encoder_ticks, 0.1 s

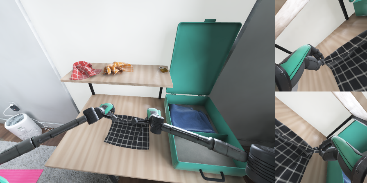R joints 48 28 -81 95 1 -64 80, 512 -20 117, 23 2 -97, 97 5 23, 0, tips 15 50 120, 23 58 126, 5 52 123, -13 51 122, -28 53 110. L joints 26 52 -50 100 13 -41 52, 526 231 115, 23 -1 -97, -97 11 -23, 0, tips 15 -49 121, 21 -59 125, 4 -54 123, -13 -53 122, -28 -56 109. Torso joints 366. Base. Head 6 37. Camera 98 9 675, 77 8 -63, 11 -99 0
2597,2366,1131,3132,2063,1315,2954,0,15,50,120,23,58,126,5,52,123,-13,51,122,-28,53,110,2339,2641,1481,3191,2199,1583,2644,0,15,-49,121,21,-59,125,4,-54,123,-13,-53,122,-28,-56,109,366,0,0,2048,2118,2473

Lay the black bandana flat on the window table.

2568,2374,1098,3164,1989,1290,3013,0,18,67,111,20,42,119,5,49,122,-13,51,122,-28,53,110,2263,2663,1505,3223,2110,1620,2708,0,18,-65,112,20,-44,119,4,-50,121,-13,-54,122,-28,-57,109,366,0,0,2048,2119,2475
